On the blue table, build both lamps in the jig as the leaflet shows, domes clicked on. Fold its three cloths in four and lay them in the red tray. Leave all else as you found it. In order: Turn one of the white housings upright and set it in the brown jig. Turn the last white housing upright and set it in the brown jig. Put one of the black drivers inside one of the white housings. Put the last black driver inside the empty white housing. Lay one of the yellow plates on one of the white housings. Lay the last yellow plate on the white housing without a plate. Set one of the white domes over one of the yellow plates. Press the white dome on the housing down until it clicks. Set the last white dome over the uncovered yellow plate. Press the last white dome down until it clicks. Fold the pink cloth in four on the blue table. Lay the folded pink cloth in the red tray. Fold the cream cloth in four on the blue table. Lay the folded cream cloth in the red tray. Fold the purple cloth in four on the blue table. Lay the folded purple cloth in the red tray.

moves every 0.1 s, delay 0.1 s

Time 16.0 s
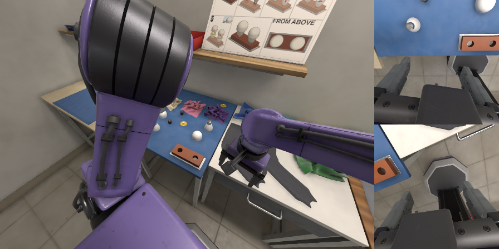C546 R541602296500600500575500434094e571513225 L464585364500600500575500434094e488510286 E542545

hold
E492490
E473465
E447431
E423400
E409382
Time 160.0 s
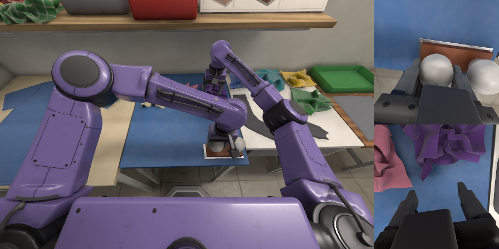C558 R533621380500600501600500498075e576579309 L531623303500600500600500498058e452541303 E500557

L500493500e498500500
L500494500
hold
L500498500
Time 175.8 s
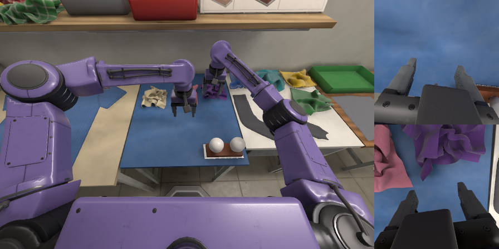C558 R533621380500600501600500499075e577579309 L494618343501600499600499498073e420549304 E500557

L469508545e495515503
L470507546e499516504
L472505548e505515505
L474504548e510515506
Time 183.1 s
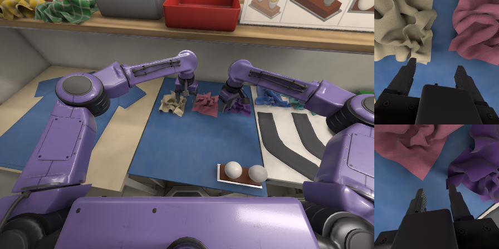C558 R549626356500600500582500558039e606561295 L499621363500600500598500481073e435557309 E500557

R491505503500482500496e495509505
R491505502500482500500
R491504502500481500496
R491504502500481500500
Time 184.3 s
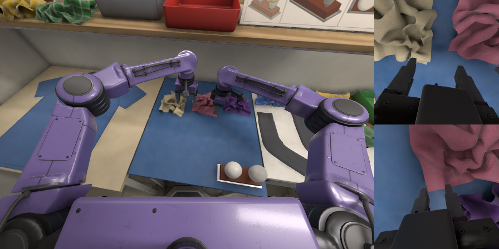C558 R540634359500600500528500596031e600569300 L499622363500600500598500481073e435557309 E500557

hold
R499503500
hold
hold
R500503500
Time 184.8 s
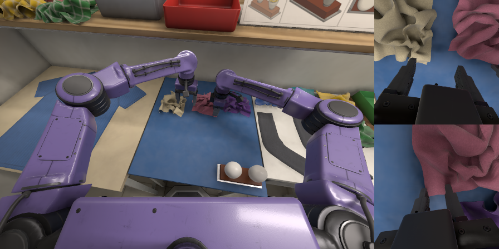C558 R540637359500600500523500597031e599571301 L499622363500600500598500481073e435557309 E500557

R500506500
R500508499
R500507500
R500506500
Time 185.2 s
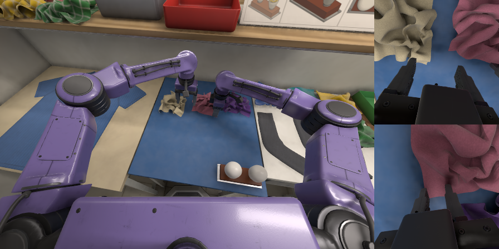C558 R540639359500600501523499597031e599571301 L499622362500600500598500481073e435557309 E500557

R500504500
R500503499500500500497
hold
hold
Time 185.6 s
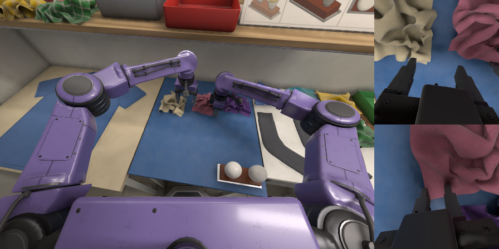C558 R540640359500600501523499597028e599572301 L499622363500600500598500481073e435557309 E500557

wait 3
R500502500499500500497
hold
R501502500500500500497
R501502500500500500490
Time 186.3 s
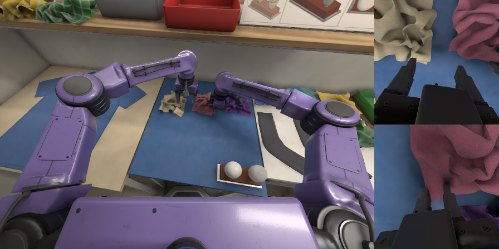C558 R540640359500600500523500597026e599572301 L499622363500600500598500481073e435557309 E500557

hold
R500502500500500500509
hold
hold
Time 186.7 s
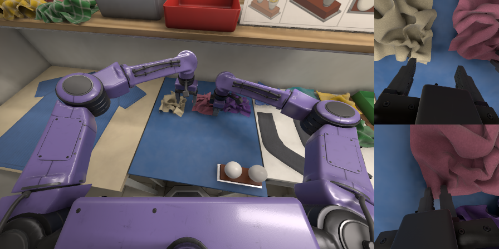C558 R540640359500600500523500597025e599572301 L499622363500600500598500481073e435557309 E500557

hold
R500502500500500500497
hold
R500502500500500500497
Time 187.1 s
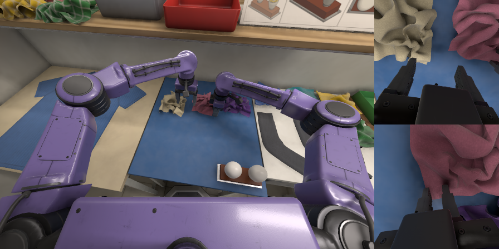C558 R540640359500600500523500597022e599572301 L499622363500600500598500481073e435557309 E500557

hold
hold
hold
R501502500500500500497
hold
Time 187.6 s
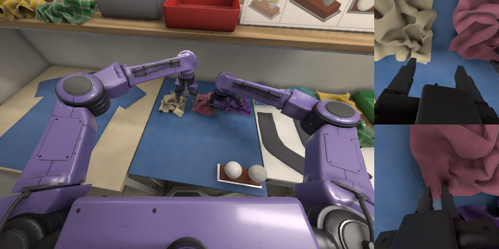C558 R539640359500600500523500597016e599572301 L499622363500600500598500481073e435557309 E500557

R501502500500500500497
hold
R500502500500500500497
hold
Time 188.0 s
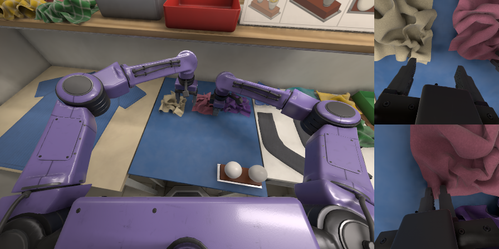C558 R540640359499600500522500597011e599572301 L499622363500600500598500481073e435557309 E500557

hold
hold
R500502500500500500497
R500502500500500500507
R501502500500500500497
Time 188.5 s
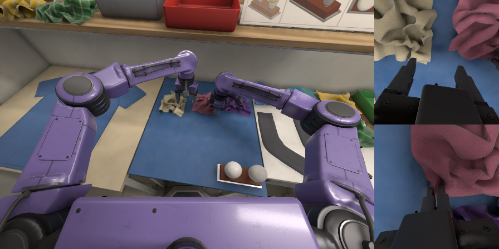C558 R539640359499600501522500597008e599572301 L499622363500600500598500481073e435557309 E500557

R501502500499500500497
R501502500499500499497
hold
hold
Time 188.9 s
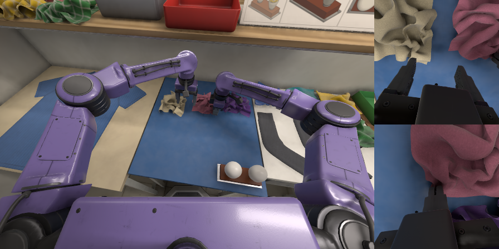C558 R540640359500600500522500597002e599572301 L499622363500600500598500481073e435557309 E500557

R500502500500500500507
hold
hold
hold
hold
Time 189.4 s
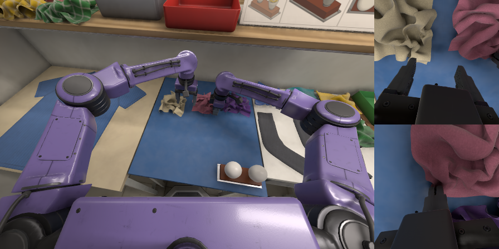C558 R540640359500600500522500598002e599572301 L499622363500600500598500481073e435557309 E500557

R501501499 L501501500500502500496
R501499499 L501501501500505500500
R501497499 L502502501500509500500
R501494499 L502502502500512500496
R501492499e503498499 L503502501500515500500
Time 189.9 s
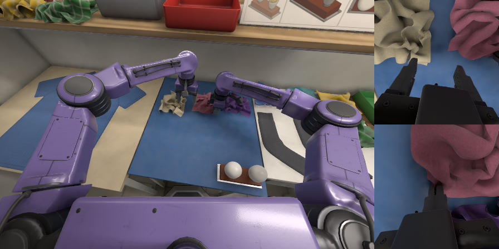C558 R540639359500600500522500598002e599571301 L500622363500600500596500472065e436558309 E500557

R501491498e502498499 L504503501500517500496
R502491498e504500498 L504503501500518500500
R503492497500500499500e503497498 L504504502500518500496
R504494496 L504503502500518500500
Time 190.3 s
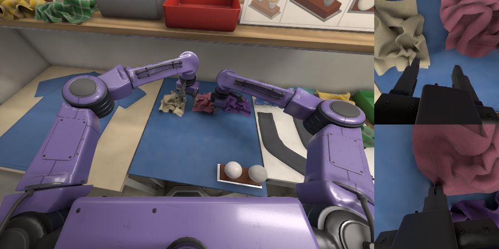C558 R540637358500600500522500597002e600571300 L501623363500600500589500455057e437560310 E500557

R504495495 L504503502500518500496
R506497494 L504503502500519500500
R507498493 L504503502500518500496e503508500
R507499492500499500500 L504503502500518500500e503508500
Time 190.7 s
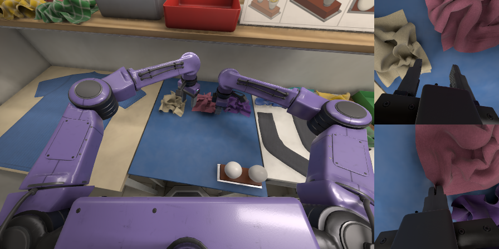C558 R542635356501600500522500598002e602570299 L502624364500600499577500436049e439562310 E500557

R507498492 L504503501500518500496e504509501
R507498492 L504503502500519500500
R507498493 L504503502501519500496
R507498493499499500500 L503504502501518500500
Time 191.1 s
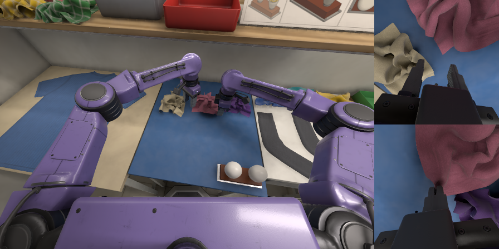C558 R545634354500600500521500598002e605569297 L504625365500600499560500420041e440565310 E500557

R507498493 L503504502500518500496
R506498492 L504503502500518500500
R507499492500499500500 L504503502500519500496
R507499493 L504503501500518500500e504509500
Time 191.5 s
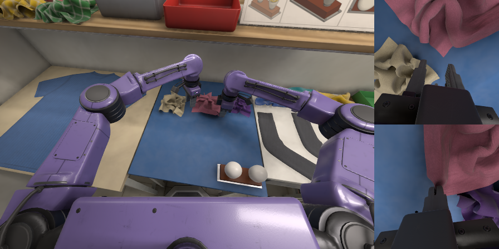C558 R547634351500600500520500598002e608569295 L505627365500600500541500409033e442566310 E500557

R506499494 L503503502500518500497
R504499495 L504503502500518499500
R503499496 L504503502500519500500
L504504501500518500500
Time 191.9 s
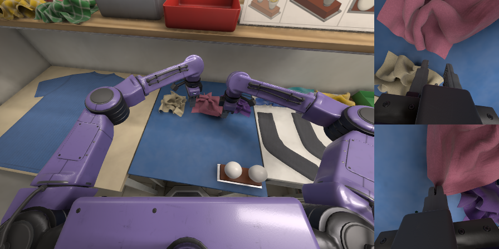C558 R549633349500600500520500598002e610568293 L506628366500600500517500401030e444569310 E500557

L504503502500518500500
R500500500 L504503502500517500500
L503502502500515500500
L502502501501512500500
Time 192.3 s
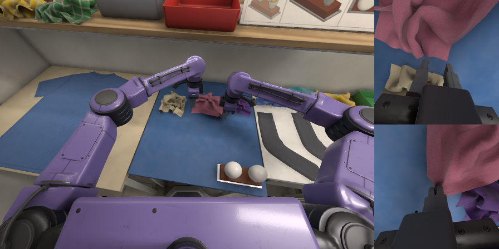C558 R549633349500600500520500598002e610568292 L508629367500600499495499400030e447570310 E500557

L501501501501508500500
hold
L501500500500502500500
hold
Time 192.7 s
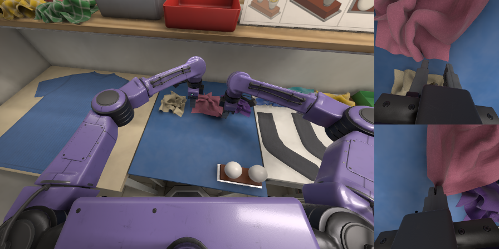C558 R549633349500600500520500598002e610568292 L508629367500600500488500401030e447571310 E500557

hold
hold
L502508497500501499500
L504516495500503499500e500511501
L506522493499505500500e502515499
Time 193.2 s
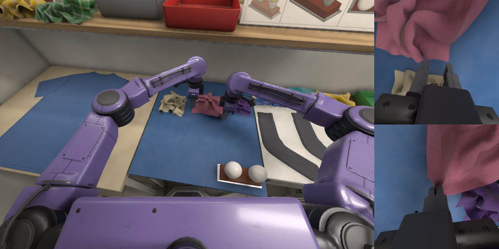C558 R549633349500600500520500598002e610568292 L509630367500600500487500401030e447571310 E500557

L507521494500506500500
L506514495
hold
hold
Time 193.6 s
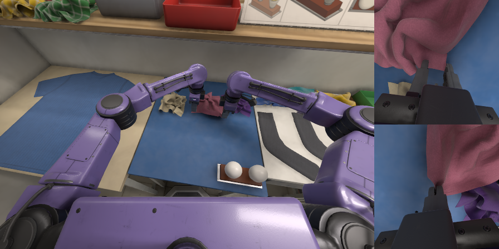C558 R549633349500600500520500598002e610568292 L511637365500600500481500402030e447575310 E500557

hold
hold
L500503500
L500507501
L500508500
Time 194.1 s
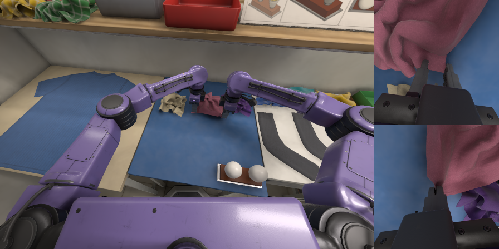C558 R549633349500600500520500598002e610568292 L511637365500600500481500402030e447575310 E500557

L500507500
L500505500
L500504500
hold
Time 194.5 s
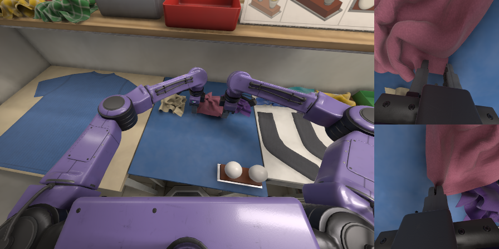C558 R549633349500600500520500598002e610568292 L511640365500600500481500402030e448576310 E500557

hold
hold
L500502500499500500497
hold
L500502500500500500497
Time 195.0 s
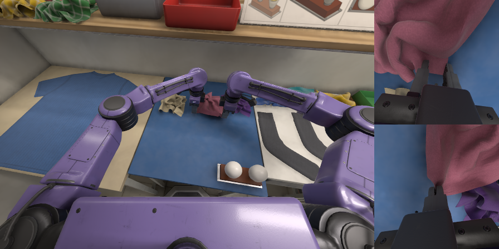C558 R549633349500600500520500598002e610568293 L511640365500600500481500402028e448576310 E500557

L500502500500500500497
L500502500500500500497
hold
hold
